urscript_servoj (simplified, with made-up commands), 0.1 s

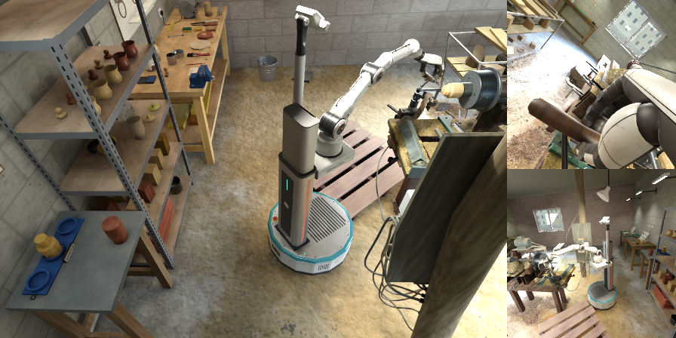R joints -10 54 41 -62 58 41, 952 31 273, 21 -22 -95, 85 -45 29, 26, tips 21 39 177, 30 86 178, 6 86 177, -18 82 172, -39 84 155. Torso joints 574. Base. Camera -969 -939 1387, 34 60 -72, 84 -53 -5
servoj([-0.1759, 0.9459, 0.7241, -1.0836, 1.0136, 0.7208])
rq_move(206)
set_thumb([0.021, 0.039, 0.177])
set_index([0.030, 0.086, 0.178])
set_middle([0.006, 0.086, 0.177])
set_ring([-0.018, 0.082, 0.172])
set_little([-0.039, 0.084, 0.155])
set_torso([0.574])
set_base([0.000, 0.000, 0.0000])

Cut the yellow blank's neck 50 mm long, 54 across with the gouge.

servoj([-0.1713, 0.9405, 0.7339, -1.0855, 1.0119, 0.7184])
rq_move(234)
set_thumb([0.014, 0.066, 0.168])
set_index([0.029, 0.072, 0.173])
set_middle([0.007, 0.077, 0.174])
set_ring([-0.017, 0.077, 0.170])
set_base([0.000, 0.000, -0.0002])
